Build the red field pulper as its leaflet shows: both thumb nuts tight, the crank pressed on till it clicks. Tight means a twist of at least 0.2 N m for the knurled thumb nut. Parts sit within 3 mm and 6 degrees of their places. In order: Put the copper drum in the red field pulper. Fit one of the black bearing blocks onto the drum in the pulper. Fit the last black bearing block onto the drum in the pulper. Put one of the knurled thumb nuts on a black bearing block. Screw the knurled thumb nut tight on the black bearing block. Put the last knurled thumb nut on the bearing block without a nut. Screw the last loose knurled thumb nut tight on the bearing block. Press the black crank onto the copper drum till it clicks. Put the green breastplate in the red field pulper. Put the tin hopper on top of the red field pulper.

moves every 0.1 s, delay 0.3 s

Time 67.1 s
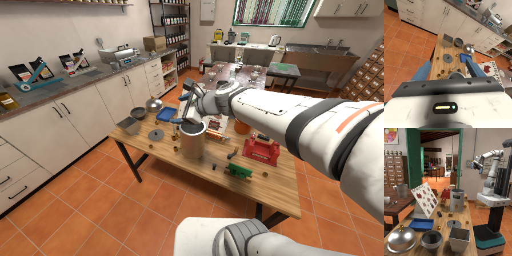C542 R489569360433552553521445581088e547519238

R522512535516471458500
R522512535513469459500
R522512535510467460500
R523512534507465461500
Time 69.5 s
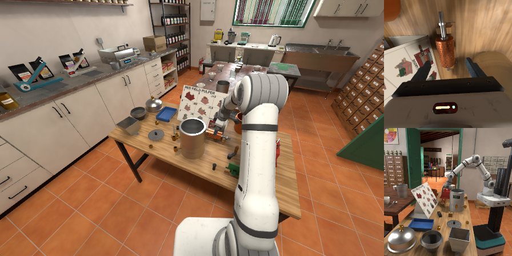C542 R546649419492596526457521412088e546538327

hold
hold
hold
R500503501
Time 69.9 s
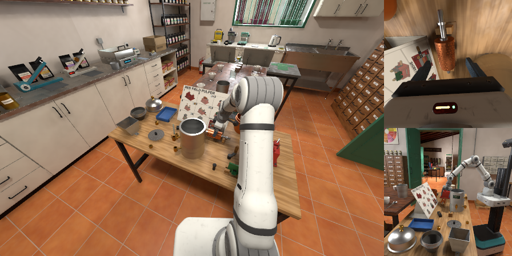C542 R546652420492596527457521412088e546540330

R500508504
R500516507500499501500
R499523509
R499528511500499500500
R498529510
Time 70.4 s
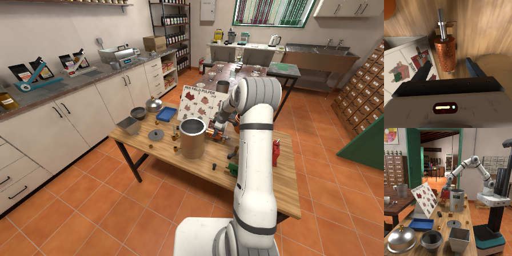C542 R546654421492596527457521412088e546541331

R498525508
R498519506
R499512504
R499507502
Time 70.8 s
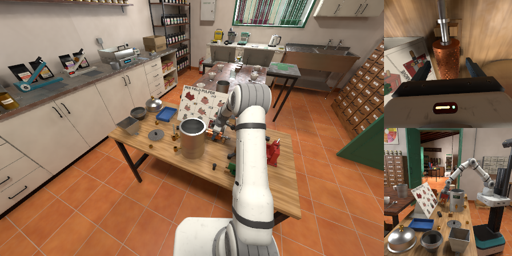C542 R546666425491596526458520412088e546548338

hold
hold
hold
hold
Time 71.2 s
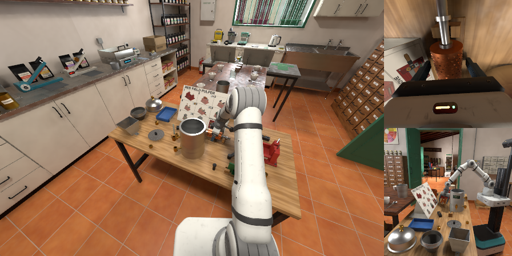C542 R545671426491596526458520412088e546552342

hold
R500500500500500500460
R500500500500500500460
R500500500500500500460
R500500499500500500460
R500500499500500500460
R500500500500500500460
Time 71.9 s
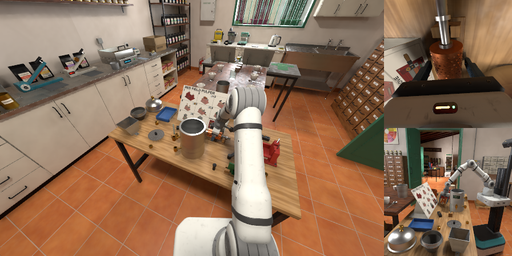C542 R545671427491596526458521412078e546553342

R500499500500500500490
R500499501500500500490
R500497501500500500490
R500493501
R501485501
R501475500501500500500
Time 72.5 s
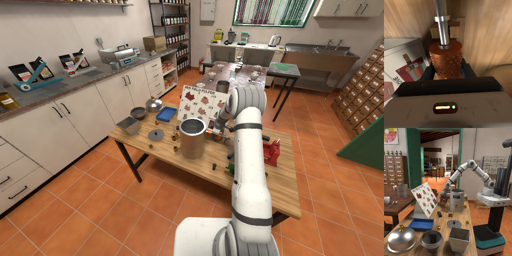C542 R545671426491596526458520412059e546553342

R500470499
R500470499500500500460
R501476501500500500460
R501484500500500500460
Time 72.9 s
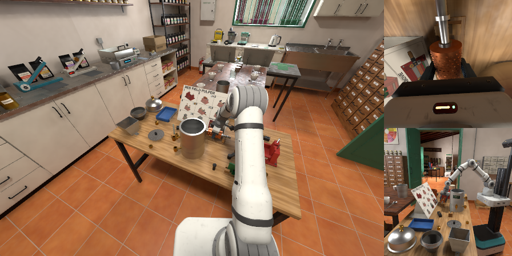C542 R545666426491596527458521412060e546550339

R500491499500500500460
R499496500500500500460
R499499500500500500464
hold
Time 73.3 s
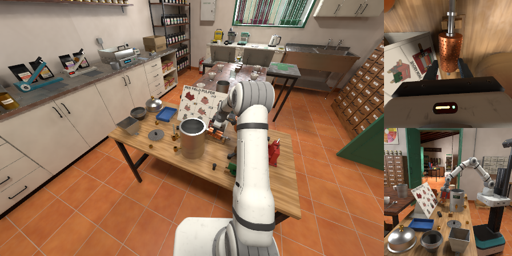C542 R545656427491596527458521412045e546545335

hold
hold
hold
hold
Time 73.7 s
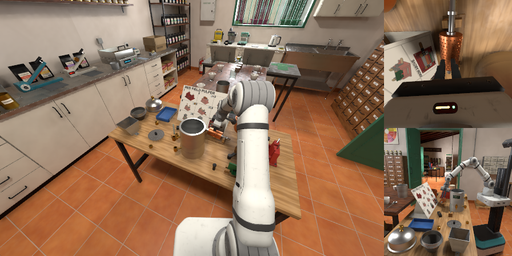C542 R545655426491596527458521412009e546545335

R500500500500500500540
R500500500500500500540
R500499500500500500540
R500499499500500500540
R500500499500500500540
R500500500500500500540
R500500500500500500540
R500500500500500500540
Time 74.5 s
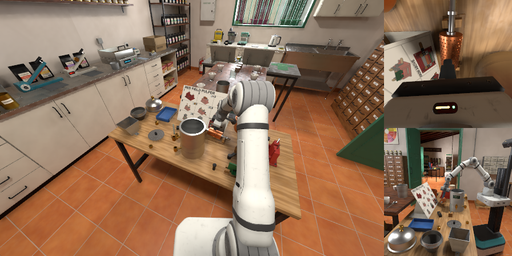C542 R545655426491596527458521412000e546545335

R500499500500500500540
R500499500500500500540
R500500500500500500540
R500500500500500500540
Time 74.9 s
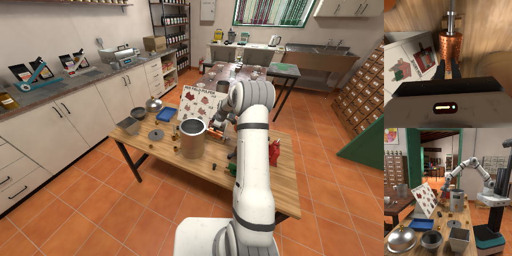C542 R545655426491596527458521412018e546545335

R500500500500500500540
R500499499500500500534
hold
R500500500
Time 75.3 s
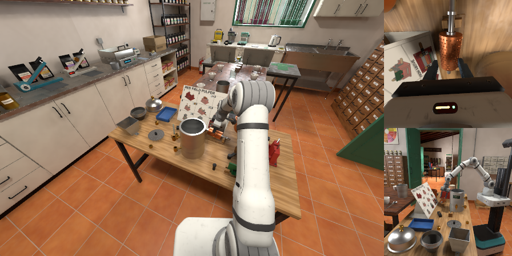C542 R545655426491596527458521412054e546545335

hold
hold
R501498499
R501496499
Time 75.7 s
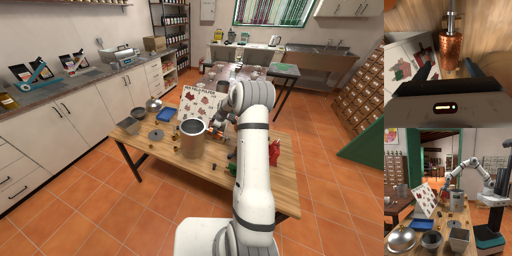C542 R545655426491596527458521412088e546545335

R501493498
R500492498
R500492498
R501493498
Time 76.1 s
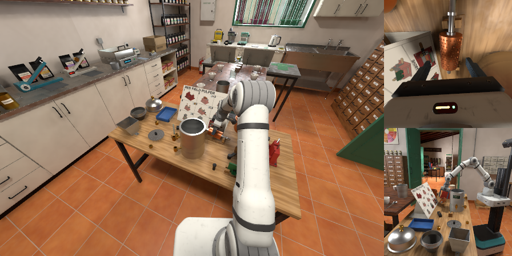C542 R545654426491596527458521412088e546544335

R501495498
hold
hold
hold
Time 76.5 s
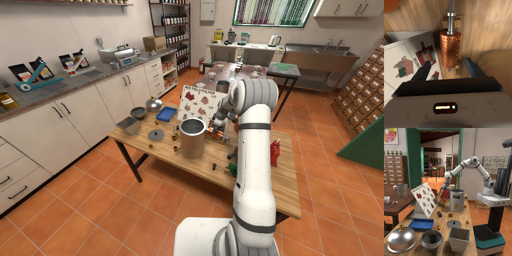C542 R546651425491596527458521412088e546543333

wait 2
R500504500500501500500
R501510500500503500500
R502518500500505500500
R503525500500506500500
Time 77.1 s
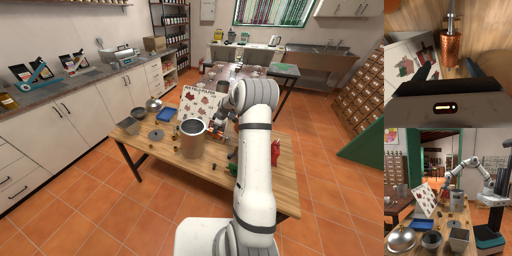C542 R546651425491596527457521412088e546542332

R502531502500505500500
R501532504500504500500
R500527505
R499520505500501500500
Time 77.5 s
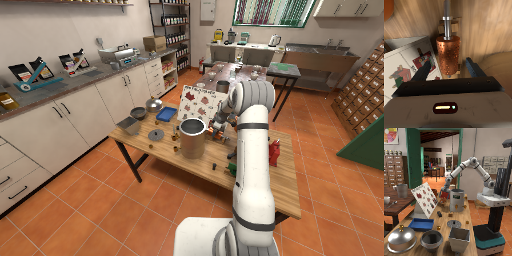C542 R547659425493596527451521415088e546545335

R499513503
R500508502
hold
R500500500
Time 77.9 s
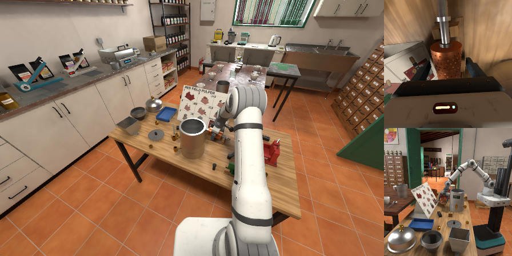C542 R546670427494596527449520417088e546552341

hold
hold
hold
R500500500500500500460
R500500500500500500460
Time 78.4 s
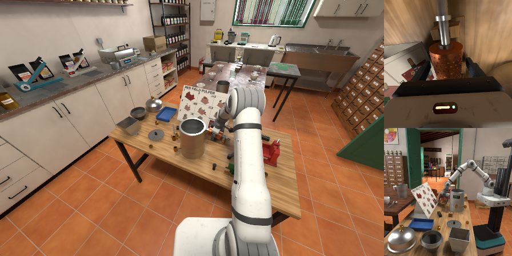C542 R546671428494596527449520417088e546553342

R500500500500500500460
R500500500500500500460
R500499500500500500460
R500499500500500500460
R500499500500500500490
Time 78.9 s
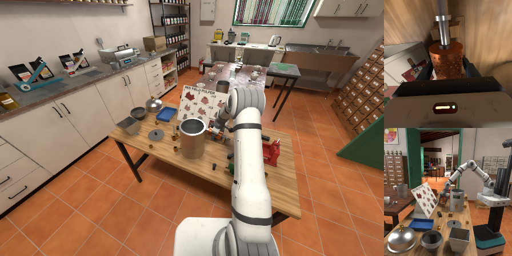C542 R546671428494596527449520417069e546553342

R500499500500500500490
R500497500500500500490
R500493500
R500485500
R500475499
R500468499
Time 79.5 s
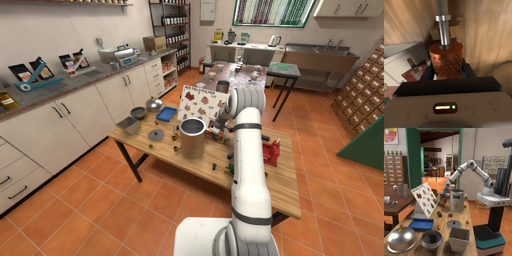C542 R546671428494596527449520417059e546553342

R500467499
R500473500
R500481500
R500489500
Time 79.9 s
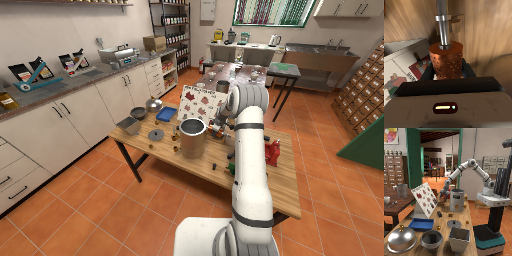C542 R546663428494596527449520417059e546549339

hold
hold
R501498499
hold
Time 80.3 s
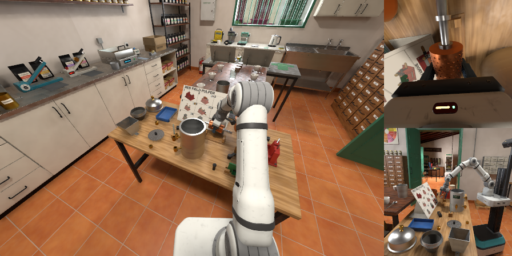C542 R546655428494596527449520417059e545546336

R503495498501500499500
R508491496501499498500
R518484493502497497500
R529477489503496495500
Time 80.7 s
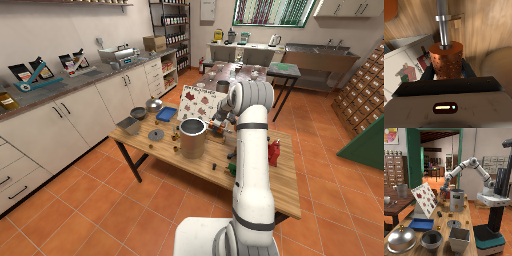C542 R547655428494596527449520417059e545546335

R539470485505494493500
R546464483505493491500
R551462481505493490500
R552463481505493491500
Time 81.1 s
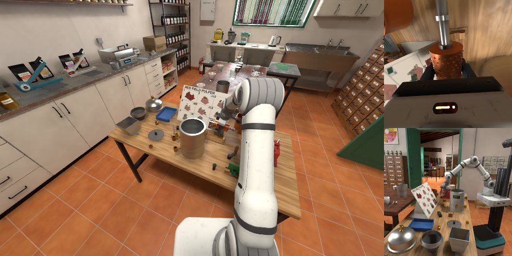C542 R556649424498595531454526415059e548541331

R552469479503494493500
R552478477500497496500
R553489474498500500500
R554499472495502504500
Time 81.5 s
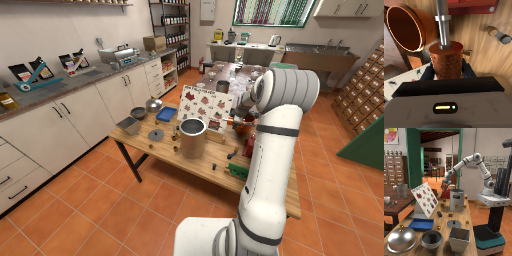C542 R577634417507592538467538413059e554532318

R554507470494503507500
R552511471493504508500
R545514474493504507500
R536516479495504505500
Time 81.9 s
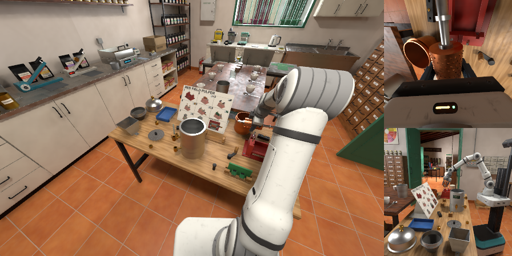C542 R600631405505594534467533412059e562530312

R524519486497503503500
R512520492498501502500
R504517497
R501512499
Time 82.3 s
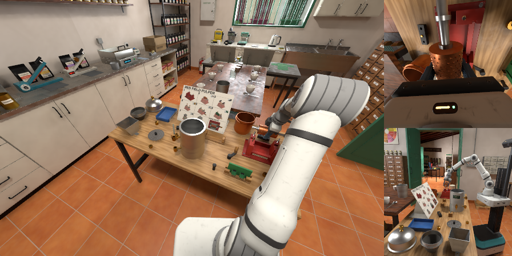C542 R617638395497597526459523412059e573534313

R500505499
hold
hold
hold
